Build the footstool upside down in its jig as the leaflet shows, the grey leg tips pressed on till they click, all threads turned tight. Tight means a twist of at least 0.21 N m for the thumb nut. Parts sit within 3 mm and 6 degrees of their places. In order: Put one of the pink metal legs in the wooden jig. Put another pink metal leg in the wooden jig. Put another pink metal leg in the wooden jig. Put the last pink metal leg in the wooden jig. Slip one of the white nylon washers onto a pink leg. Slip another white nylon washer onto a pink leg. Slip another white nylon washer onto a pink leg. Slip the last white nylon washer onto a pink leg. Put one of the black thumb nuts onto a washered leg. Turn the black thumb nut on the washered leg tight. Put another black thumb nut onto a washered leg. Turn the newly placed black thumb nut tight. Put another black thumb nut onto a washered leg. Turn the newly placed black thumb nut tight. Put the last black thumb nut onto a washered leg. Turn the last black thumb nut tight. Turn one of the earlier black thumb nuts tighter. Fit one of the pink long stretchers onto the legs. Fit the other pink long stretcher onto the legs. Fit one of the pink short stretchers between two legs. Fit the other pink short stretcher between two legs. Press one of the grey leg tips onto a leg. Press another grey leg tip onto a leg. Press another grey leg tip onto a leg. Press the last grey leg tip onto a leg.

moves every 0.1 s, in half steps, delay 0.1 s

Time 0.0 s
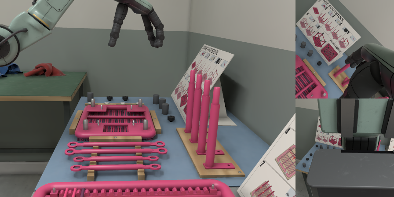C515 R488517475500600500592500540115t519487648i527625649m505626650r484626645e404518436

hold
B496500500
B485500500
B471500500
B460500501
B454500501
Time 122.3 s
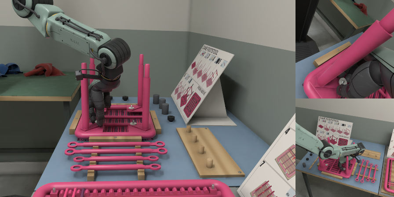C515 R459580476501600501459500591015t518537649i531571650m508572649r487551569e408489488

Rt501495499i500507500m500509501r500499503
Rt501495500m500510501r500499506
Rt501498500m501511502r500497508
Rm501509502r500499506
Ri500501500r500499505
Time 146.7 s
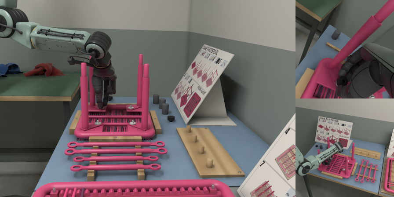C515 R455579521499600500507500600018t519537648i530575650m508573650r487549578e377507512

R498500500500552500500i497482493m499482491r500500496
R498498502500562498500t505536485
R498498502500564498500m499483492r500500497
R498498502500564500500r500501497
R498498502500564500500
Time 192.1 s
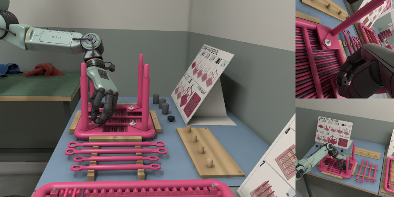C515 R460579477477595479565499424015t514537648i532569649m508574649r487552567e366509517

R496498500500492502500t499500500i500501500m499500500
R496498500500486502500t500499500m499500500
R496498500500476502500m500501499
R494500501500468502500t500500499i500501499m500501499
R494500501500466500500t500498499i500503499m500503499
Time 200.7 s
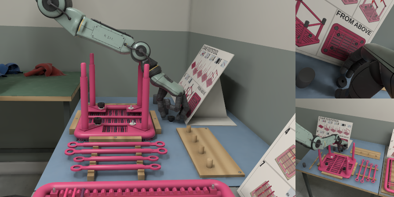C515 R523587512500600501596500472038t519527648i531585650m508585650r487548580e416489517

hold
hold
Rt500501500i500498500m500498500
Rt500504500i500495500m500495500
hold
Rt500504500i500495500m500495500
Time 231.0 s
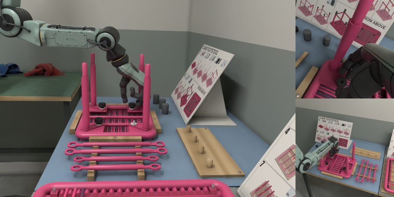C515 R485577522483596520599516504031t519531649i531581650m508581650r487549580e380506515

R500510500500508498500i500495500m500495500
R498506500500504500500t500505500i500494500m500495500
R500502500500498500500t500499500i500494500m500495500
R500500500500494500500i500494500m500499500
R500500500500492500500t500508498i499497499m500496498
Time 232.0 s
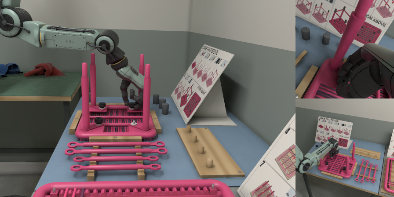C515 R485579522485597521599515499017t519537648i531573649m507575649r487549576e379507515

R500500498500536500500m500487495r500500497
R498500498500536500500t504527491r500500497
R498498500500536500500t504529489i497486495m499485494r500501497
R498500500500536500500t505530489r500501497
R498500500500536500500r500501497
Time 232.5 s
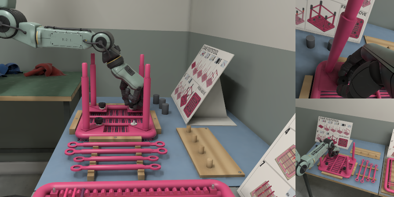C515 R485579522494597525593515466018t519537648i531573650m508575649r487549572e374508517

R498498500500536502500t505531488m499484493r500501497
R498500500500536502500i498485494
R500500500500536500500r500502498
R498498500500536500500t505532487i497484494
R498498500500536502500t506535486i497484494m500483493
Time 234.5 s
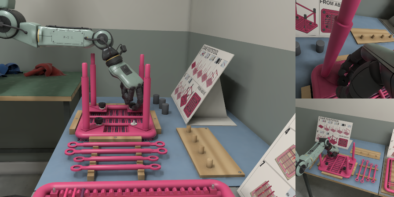C515 R485579522499597525582515445025t519533648i532577650m506578649r487552567e373508519

R502498500500464500500t500499500i499501500m501500500r500498505
R500500500500464500500t501500500r500498506
R500500500500466500500i499501500r500499506
R502500500500466500500r500499507
R502500500500464500500m501500500r500499506
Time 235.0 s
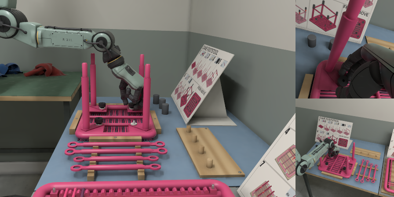C515 R485579522490597524596516475027t519532648i531578650m507579649r487550573e375508517

R502500500502466500500i500499501m501500501r500498505
R502500500502474500500t500504501i500496501m501497501
R500500500500482500500i500495500m500496501
R500498502500488500500t500504500i500493499m500495500
R500500500500492500500t500501499i500497499m500499499
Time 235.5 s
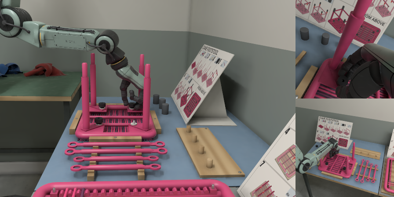C515 R485579522485597521599515502023t519534649i531576651m508577650r487548579e380506515

R500500500500498500500t501515496i498492498m500493497r500501499
R498500500500504500500t503529490i497486495m499487494r500500497
R498498500500518500500t503534487i497483494m499484493r500500496
R498498498500530500500t502527490i498486495m499487494
R498498498500536500500t503526491m500487495r500500496
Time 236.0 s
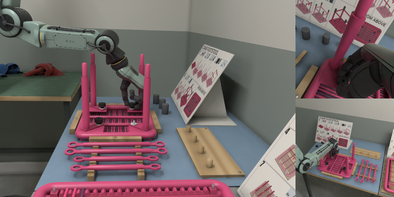C515 R485579522485597521599515499018t519537648i531573650m508576650r487548577e379507515

R498498498500538500500
R498498498500536500500r500500497
R498498500500536500500t505527490i497486495m499486494r500501497
R498498500500536500500
R498498500500536500500t506529490i497485495m499485494r500501497
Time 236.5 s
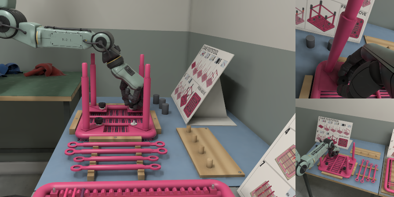C515 R485579522494597525593515466017t518538648i531573650m508576650r487548572e374508517

R498498500500536502500t506529489m499485493r500501497
R498498498500536502500t506530489i497484494
R498500500500536500500t506530488m499484493r500501498
R498498500500536500500t506531488r500502499
R498498500500536502500t506533486i496483493
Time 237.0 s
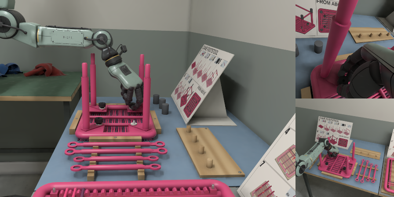C515 R485579522503597526575515436016t518538648i532573650m507575649r487550568e372508519

R500498500500534502500t506533486i496482493
R500498500500520500500m500485493
R500498500500506500500t507536485i496481493m500484493
R500498498
hold
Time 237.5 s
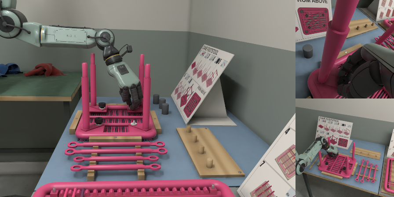C515 R485579522508597524559515420016t518538648i531573650m507575649r487552567e374508520

Rt506528490i497485495m500487495
R500498498500498500500t502510497i499495498m500496498
R500500498500496500500t499500500i500501500m500501500
R500500498502490502500t500499500
R500500498500482502500i500501500m500501500
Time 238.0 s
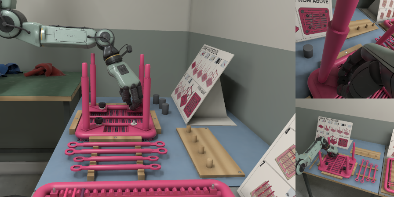C515 R485579522508597524560515421019t518537648i531574650m507575649r487552567e374508520

R502500500500474500500t500500499i500501500m500501500
R502500500500468500500t499499499i500503500m500503500
R502500500500466500500t499498500i500504500m500504500
R500500500500464500500t499498500i500503500
R502498498502464500500i500501500m500501500
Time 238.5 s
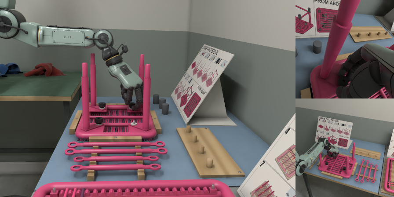C515 R485579522501597525578515439025t518534648i531577650m507579649r487552567e373508519

R502498498502466500500t501500500i500501500m500499500r500499503
R502500500500466498500m501498500r500499506
R502502500500464500500m501499500r500499506
R502500502500464500500r500499507
R502498500500466500500r500499506
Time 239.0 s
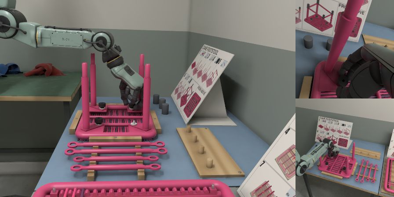C515 R485579522492597524594516469027t518533648i531579650m508579649r487551573e374508517

R500500500502466500500i499500500m500501501r500498505
R502500500502466500500i499497500m500500501r500499503
R502500500500474500500t501504501i500493500m500496501r500499502
R500498500500482500500m500495500
R500498500500488500500t501504500i500493499m500494499
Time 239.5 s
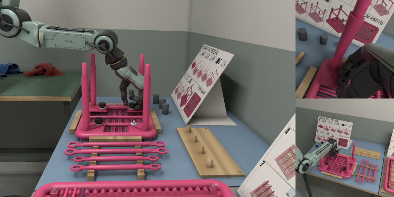C515 R485579522485597521599515499025t519533648i531577650m508578650r487549579e379507515

R500500500500492500500t501507498m500496498
Rt502521493i498489496m499490495r500500497
R498500500500504500500t504535486i497482493m499484492r500500496
R498500500500518500500t504538484i496480492m499482492
R498498500500530500500r500500496
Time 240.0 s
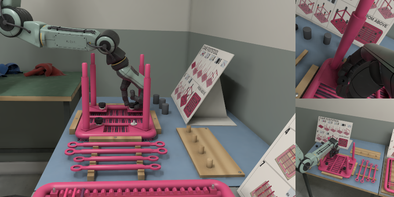C515 R485579522484597520599515504018t520537648i531573650m508575649r487549578e380506515

R498498498500536500500
R498498498500538500500m499482492r500500497
R498498498500536500500i497480492r500500497
R500498498500536502500
R500498498500536502500r500501497
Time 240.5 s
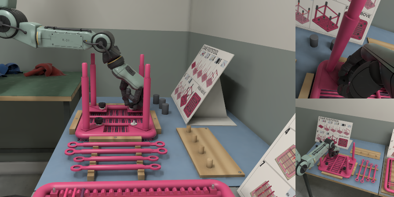C515 R485579522492597525595515472016t517538648i531573650m506575649r487549573e374508517

R500498498500536500500
R498498498500536500500t508536485r500501497
R498498498500536500500
R500498500500536500500r500501498
R500498500500536502500
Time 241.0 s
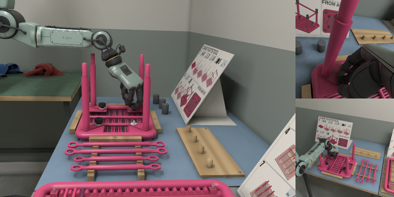C515 R485579522501597526580515441015t517538648i532572650m506574649r487550569e372508519

R498498500500536502500m501484493r499502499
R498498500500534500500
R500498498500520500500
hold
hold
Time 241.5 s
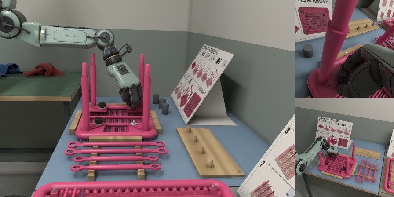C515 R485579522508597524559515421015t517538648i532572650m508574649r486552567e374508520

Rt507528490i496485495m499487495
R500498500502496500500t502510497i498495498m500496498
R500498500502490500500t500499500i500501500m500501500
R502498500500482500500
R502498500500474500500
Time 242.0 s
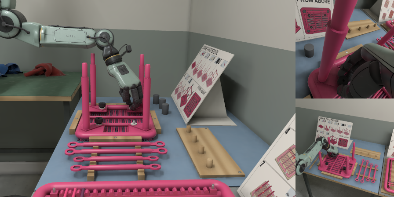C515 R485579522507597525563515424019t517536648i533574650m508575649r486552567e373508520

R502500500500468500500t500500499i500501500m500501500
R502500500500464500500t500498500i500503500m500503500
R502500500500464500500t500496500i500504500m500505500
R502500500502464500500t500496500m501505500
R502500500502464500500t500498500m501502500r500500501
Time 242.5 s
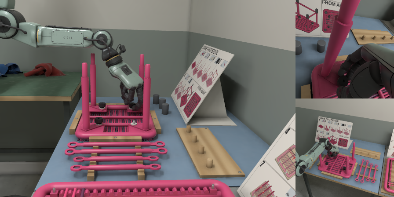C515 R485579522498597526584515447026t517533648i533577650m508579649r486552567e373508519

R502500500500466500500t501500500i499502500r500498505
R500500498500466500500t502501500m500498500r500499506
R500500500500464500500i498501500r500499506
R502500500500464500500r501499506
R502500500500466500500t501501501r501499505
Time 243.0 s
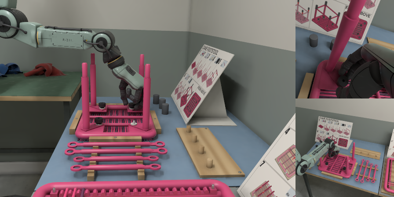C515 R485579522490597523596515479028t519532648i531579650m508579649r486550574e375508517

R502498500500466500500t501500501i500497500r500498505
R500500500500474500500t501503501i500494500m500496501r500499503
R500500500502484500500t500505500
R500500500502488500500t500506500i500499500m500495500
R500500500500490500500t500506499m500500499
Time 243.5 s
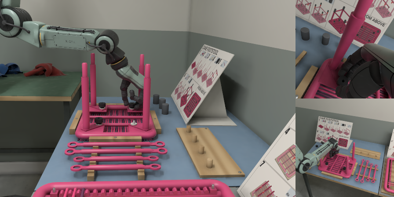C515 R485579522485597521599515503021t519535649i531576651m508576651r487548579e379507515

R498500500500498500500t501514496i499491497m500493497r500500499
R498500500500506502500t502526490i498484495m499487494r500500496
R500500500500518500500t502526490i497483494m499485494
R500498500500530500500i497484495r500500496
R498498500500536500500t503526491i497486495r500500497
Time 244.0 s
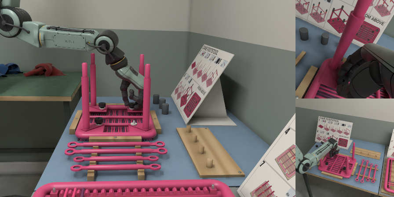C515 R485579522486597522599515496017t519538648i531573650m508574649r487548576e379507515

R498498498500536500500t504526491r500500497
R498498498500536500500t504527490r500500497
R498498500500536500500t505529489i497484495m500486494r500501497
R498498500498536500500t505531488i497484494m500485494r500501497
R498498500500536500500r500501497
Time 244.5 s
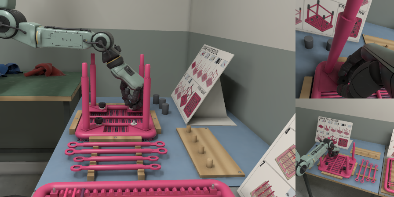C515 R485579522494597525591515463017t519538648i531573650m508574649r487549571e374508517

R498498500500536500500t505533487i497482493m499484493r500501497
R498498500500536502500t505534486m499483492
R498498500500536502500r500502499
R498498500500536500500t506536485i496481493m499482492
R498498500500536500500r500501499
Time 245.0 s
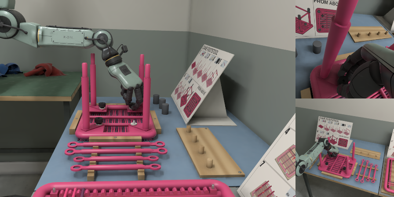C515 R485579522503597526573515434016t518538648i532573650m509574650r487551568e372508519

R498498500500534500500t507537484
R500498500500522500500
hold
hold
Rt505528489i497486494m498486494
Rt502510497i499495498m499495498
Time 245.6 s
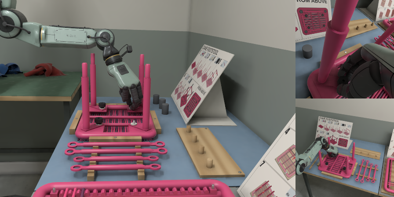C515 R485579522509597524558515420016t518538648i532573650m509574650r487552567e374508520

Rt500499500i500501500m501500500
Rm501501500
Ri500501500m501501500
Rt500500499i500501500m500501500
Rt500498500i500503500m500503500
Rt501495500i499508500m500507500r500499504
Rt501493500i499508499m500509499r500498506
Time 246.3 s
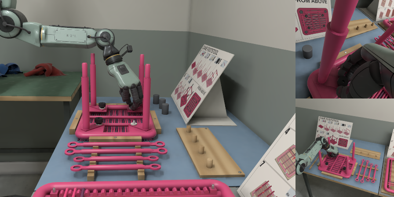C515 R485579522509597524559515420024t518534648i532576650m509578650r487552567e374508520

Rt501496500i499505500m499506500r500499506
Rm499501500r500499507
Rr500499506
Rm500498500r500499506
Rr500499503
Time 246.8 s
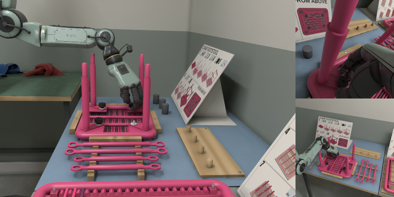C515 R485579522509597524559515420035t519529648i531583650m508584650r487549577e374508520

hold
hold
R498482500t501498500i500502500m500502500
R498462500
R500440500502498500500
R500422500
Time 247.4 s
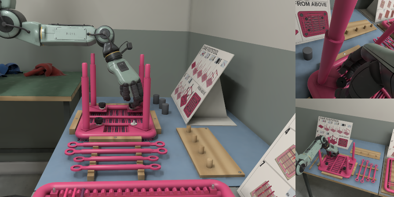C515 R485575522509597524559515420037t520528648i531584650m508584650r487548579e373508520

R500410500502498498500
R500406502502496498500
R500404504
R503402506500494500500
R503402512500492500500
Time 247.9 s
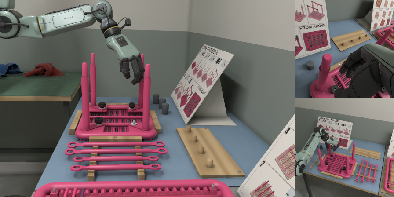C515 R484551523510596526560515422038t520527648i531585650m508585650r487548579e373508520

R504406518500490502500
R508412531499486504500
R514420545495482505500
R518442564490478503500
R522464580488474503500
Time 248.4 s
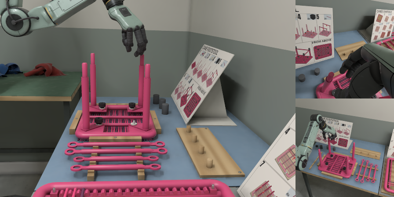C515 R486526529506597525569514429038t520527648i531585650m508585650r487548579e382506522

R522482584488474503500
R520494578490478501500
R513502559494484499500
R509502537496490499500
R504502518
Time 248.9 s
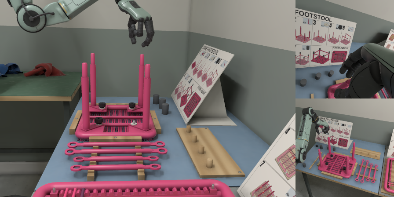C515 R490521549500599515582508443038t520527648i531585650m508585650r487548579e390502530

hold
hold
hold
R500510498e500510498
R500526498e500526498
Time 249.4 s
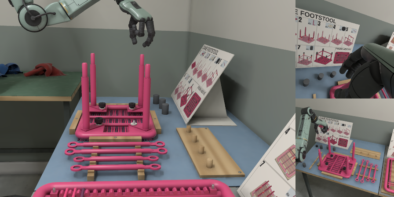C515 R491522551500599514583508445038t520527648i531585650m508585650r487548579e391502531

R500540500e500538500
R500540500e500542500
R500532500e502538500
R500518500e502522500
hold
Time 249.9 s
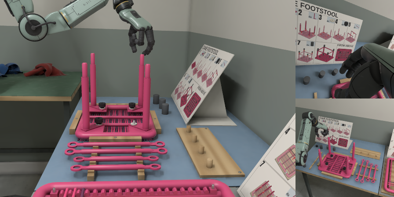C515 R491531551500599514583508445038t520527648i531585650m508585650r487548579e391511531

hold
hold
hold
R503516508500496500500
R508534517498490502500
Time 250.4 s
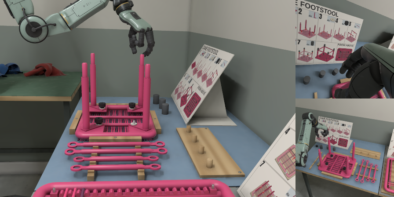C515 R491532552501599514583508445038t520527648i531585650m508585650r487548579e391512531

R514554531496488502500
R521566542494486501500
R526574551494484499500
R529576555494484499500
R531576557494484499500
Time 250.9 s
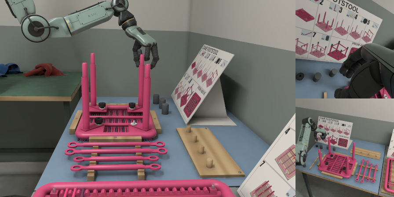C515 R496549562497600509590507456038t520527648i531585650m508585650r487548579e391512533

R531574557494486497500
R531574559493486495500
R531574559494486497500
R531568555496488497500
R530560547495490495500
